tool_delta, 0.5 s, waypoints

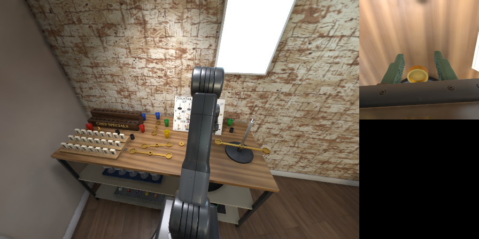R 222 607 631, 6 100 -2, 21 0 98, 51. Base. Head 9 36. Camera 1487, 0 58 81, 100 0 0

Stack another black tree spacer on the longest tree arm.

R602509526500508493500 B500500500
